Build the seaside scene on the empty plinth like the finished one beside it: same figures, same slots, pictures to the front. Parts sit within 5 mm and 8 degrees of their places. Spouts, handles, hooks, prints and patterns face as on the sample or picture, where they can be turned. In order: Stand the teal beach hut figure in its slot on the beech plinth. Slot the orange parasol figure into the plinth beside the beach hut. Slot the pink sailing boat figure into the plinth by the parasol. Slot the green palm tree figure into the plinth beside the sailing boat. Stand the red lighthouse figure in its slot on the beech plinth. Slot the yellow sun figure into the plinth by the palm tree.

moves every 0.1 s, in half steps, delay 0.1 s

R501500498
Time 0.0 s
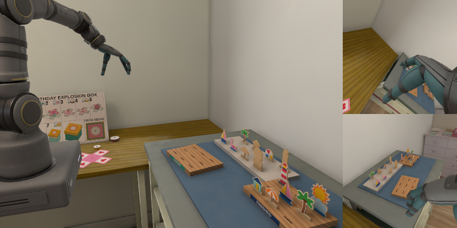C516 R444527503500600500597500522081t513490603i518589604m503590605e402475418

R513500488t500506501i500494501m500494500
R533498472t500511501i500489501m500488500
R558498448t500511501i500488501m500488500
R579498429501498498500t500512500i500489500m500488500
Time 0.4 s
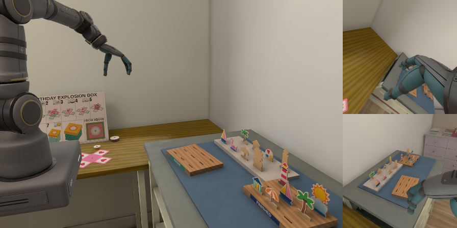C516 R447527501500600500597500522072t513497605i518581606m503582605e402475417

R594500415t500511500i500489500m500488500
R601500409t500512500i500489500m500488500
R603498408499498498500t500513500i500489500m500488500
R603498408t500512500i500489500m500488500
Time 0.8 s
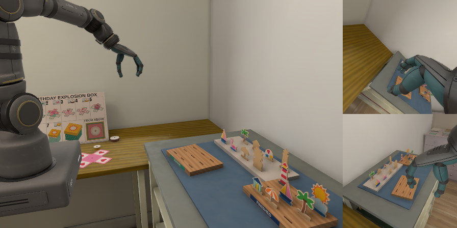C516 R465527485501600500597499524042t513512605i518566606m503566605e401474407

R603498408501496498500t500510500i500488500m500488500
R603500408t500510500i500494500m500492500
R603502408501498498500t500503500i500494500m500494500
R603504408499498496500t500504500i500496500
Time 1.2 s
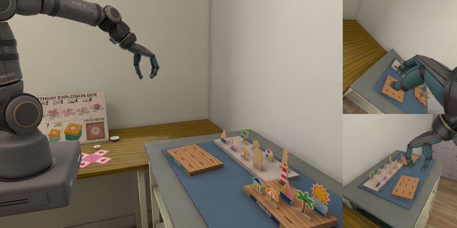C516 R480527471502600501597498525022t513522605i518557606m503555605e401474404

R603506410t500501499i500497499m500499499
R603510410499498496500t501508498i500494498m500497499
R601516410501498498500t500503500i500499500m500499500
R601522409501498498500t500505499i500496500m500498500
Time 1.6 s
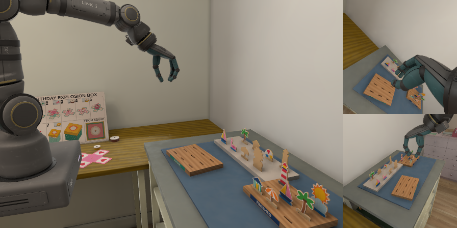C516 R498529456503600501596497526013t513526604i518551604m504553605e404474406

R599532411501498498500t501509497i500493498m500497499
R598542413501498496500t500499500i500501500m500501500
R591556420
R584570424499498496500t499494502m500502501
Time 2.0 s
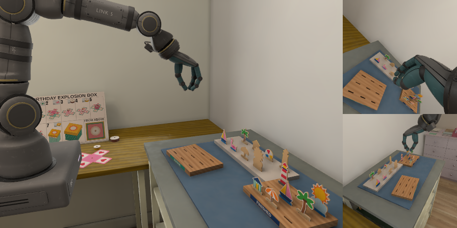C516 R515535440505600502596495528006t513531603i518548604m504551605e412475412

R569584436499496498500
R551592454501496498500
R532586472
R516572485
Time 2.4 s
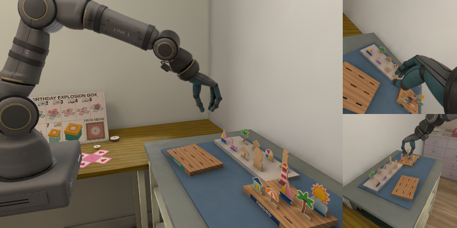C516 R526549430506600502595494529014t513526604i518552605m503553605e424479417

R507550494499500498500
hold
hold
hold
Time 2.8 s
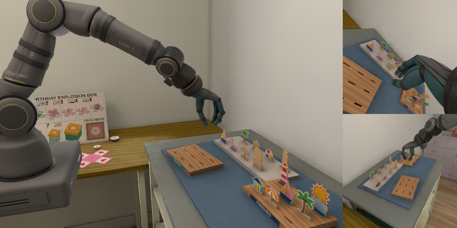C516 R528557429506600502595493529014t513526604i518552605m503553605e429481417

hold
B505500500
B517500500
R504502499 B534500500
B547500500
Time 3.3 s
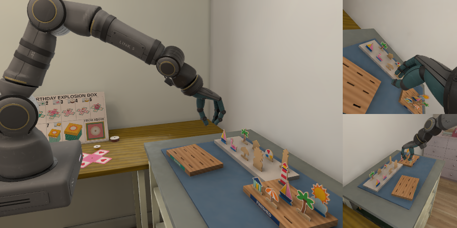C516 R529557429507600502595493529014t513526604i518552605m503553605e431481417

B554500500
B554500500
B547500500
B534500500
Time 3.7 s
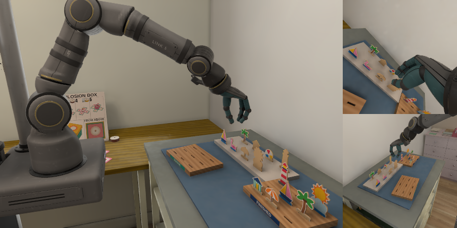C516 R551557434507600502595493529014t513526604i518552605m503553605e451481422

B517500500
hold
hold
hold
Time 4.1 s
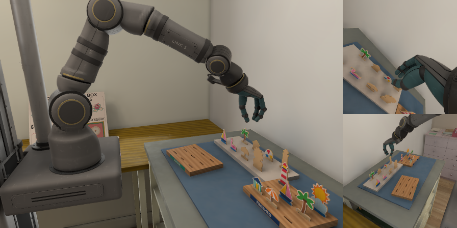C516 R560557436506600502595493529014t513526604i518552605m503553605e460481424

hold
hold
hold
R511500516498500499500
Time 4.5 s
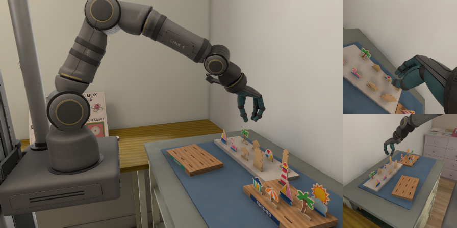C516 R559557436507600502595493529014t513526604i518552605m503553605e460481424

R525504535495500497500
R539514557491500496500
R547528570487500498500
R547550570486500496500
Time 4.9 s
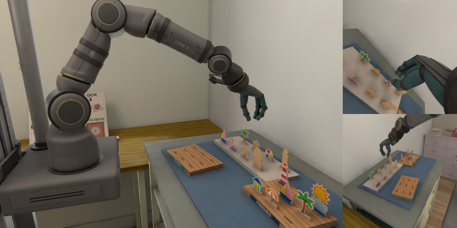C516 R563559442508600498595493529014t513526604i518552605m503553605e462483427

R541568561486500496500
R529578544488500495500
R518576528488500495500
R510564514490500495500
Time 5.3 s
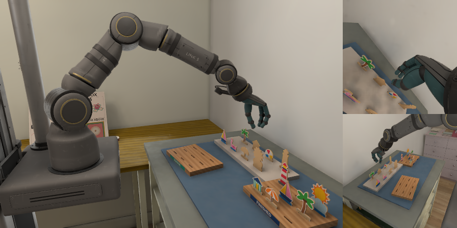C516 R570570452510599490595494530014t513526604i518552605m503553605e470492438

R504552505493500496500
R500532500
hold
hold
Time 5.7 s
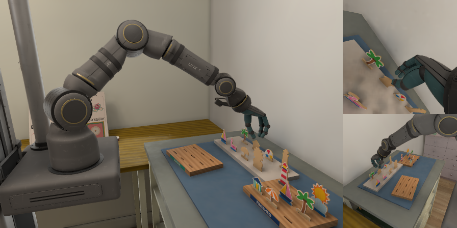C516 R571579453512598486595493530014t513526604i518552605m503553605e473497442

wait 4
R501498498
hold
hold
R499514498
R498530499498500501500t500503500i500498500m500497500
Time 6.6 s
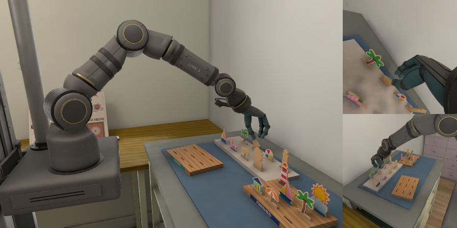C516 R571579453512598486595493530014t513526604i518552605m503553605e473497441

R498538499t500505500i500496500m500495500
R500532500m500495500
R499520498t500504500i500495500m500495500
Rt500504500i500495500m500495500
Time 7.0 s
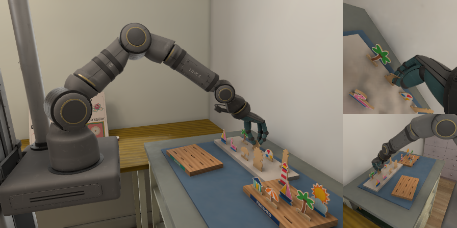C516 R571584453511598485595494530006t513530604i518549605m503548605e474499442

Rt500504500i500495500m500495500
Rt500504500i500495500m500495500
Rt500502499i500499499m500499499
R502498499t501507497i500497498m500498498
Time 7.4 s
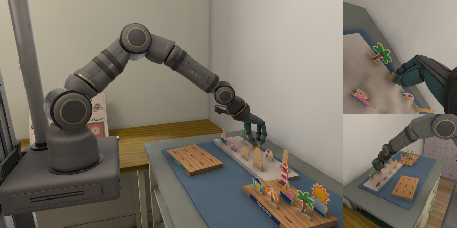C516 R571585453512598485595493530000t513532605i518544606m503544606e475499442

R502494499m500499498
R502486499t501508498i499496499m500496499
R500476500i499495499
R499466498
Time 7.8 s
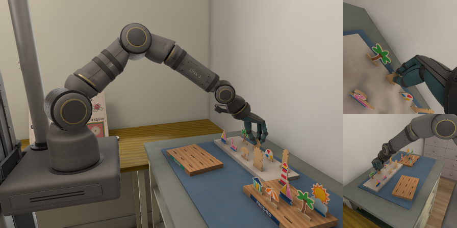C516 R571584453512598485595493530000t513533604i518545605m503545606e475499442

R499458498
R499458498
R500470500
R500484500
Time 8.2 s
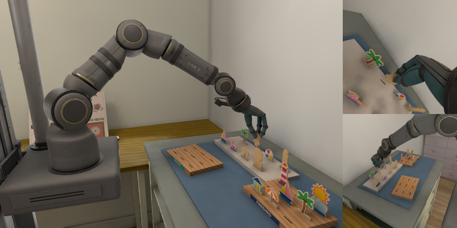C516 R571577453512598485595493530000t513533605i517544606m503544606e472497442

hold
hold
hold
R493490498500516500500
R482480497500534500500
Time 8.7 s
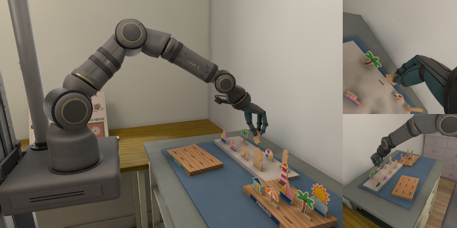C516 R571576453512598485595493530000t513533605i517544606m503544606e472496442

R466476499500552500500
R454474501500562500500
R442480500500574500500
R433482499498582501500e428570598
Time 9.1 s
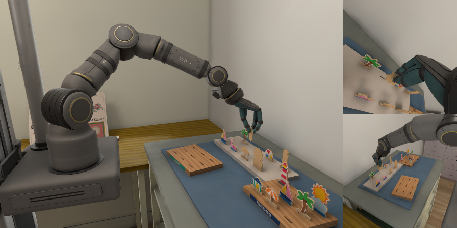C516 R565573453506598483600494500000t513533605i517544606m503543606e464499453

R427486498498588499500t499507497
R424488497498592499500
R424492497498592499500
R424496495498592501500
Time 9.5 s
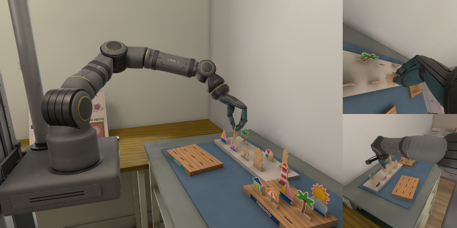C516 R552570453497598482587493451000t512533604i517544606m503544606e453510468

R422500496498592501500
R422500496498592501500
R421502494499594502500
R421502494499594502500
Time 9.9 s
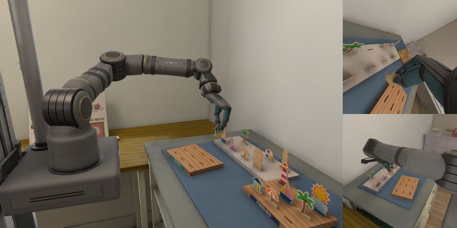C516 R538569453489598485549492413000t512533604i517544605m503543606e450518473

R421504494499594502500e521522500
R421506494499592502500e518518499
R421508494501592502500e514510498
R421510492501592504500
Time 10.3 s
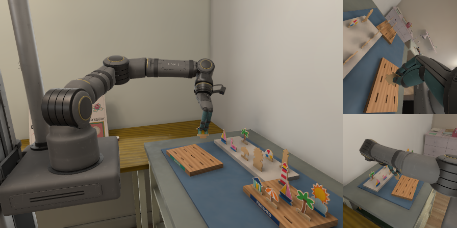C516 R524570452483598493496492400000t512533604i517544605m503544606e453522473

R421510494501592504500e510482491
R423514493501592504500e510460483
R427516494501586504500e507440475
R436522494501578502500e508434469
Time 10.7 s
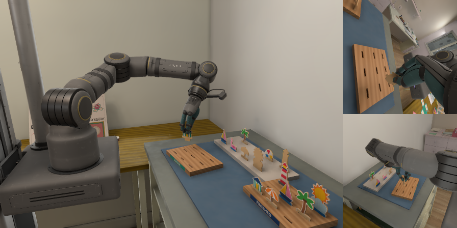C516 R509573452482598505439493421000t512533604i517544605m503544606e454517471

R451526495501566502500e511442468
R463530496501554502500e514462475
R480532497501538502500
R491534498
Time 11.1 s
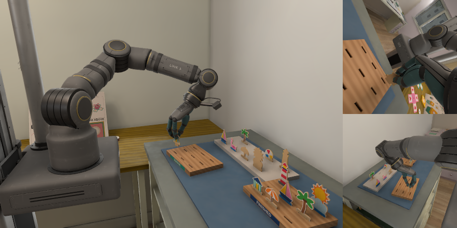C516 R502577451484598511417492444000t512533604i517544605m503544606e455510467

R498526499500508500500
hold
hold
hold
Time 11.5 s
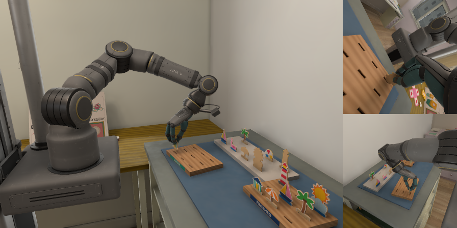C516 R501581452484598512414492449000t512533604i517544605m503544606e457510467

hold
R505500496499502504500
R507502494498504507500
R505504494498504507500
R501506496e510498493
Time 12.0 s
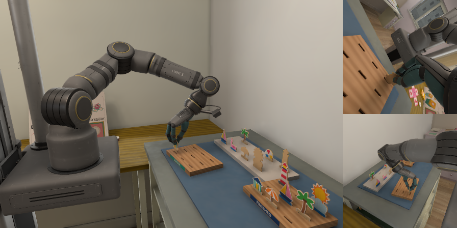C516 R502581451482598511414490451000t512533604i517544605m503544606e458511466

R497508497501502502500e505490490
R497508497e505488490
R499508496e504492493
R499508498
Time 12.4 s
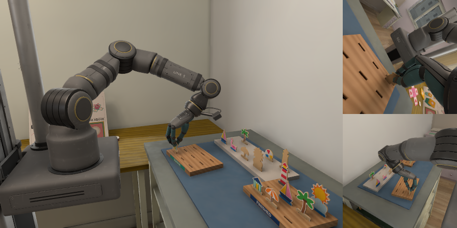C516 R502583451481598511413489452000t512533604i517544605m503544606e460510465

R502508499
R502508499
Rt501507498m501496498
hold
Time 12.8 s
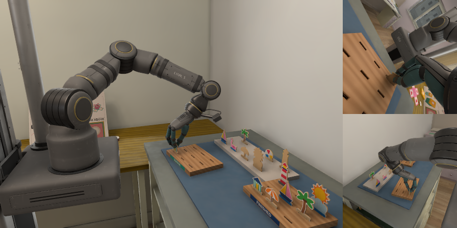C516 R502584451481598511413488452000t512533604i517544605m503543606e460510465

hold
hold
Rt500504499i500498499m500498499
Rt499500500i500501500m499500500
Rt500499500m500501500
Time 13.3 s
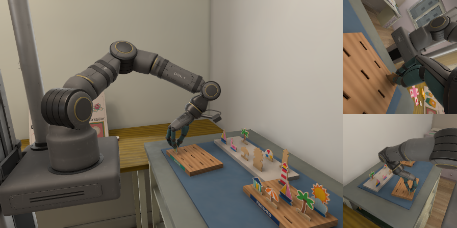C516 R502584451481598511413488452000t513532604i517544605m504543606e460511465

Rt500498500i500502500m500502500
Rt500498500i500502500m500503500
Rt500497500i500503500m500503500
Rt500495500i500507500m500508500
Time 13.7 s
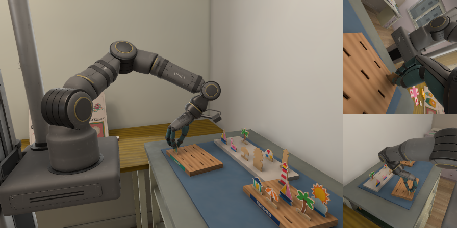C516 R502584451481598511413489452003t513530605i517546605m504546606e460511465

Rt500497500
Rt500498500
hold
hold
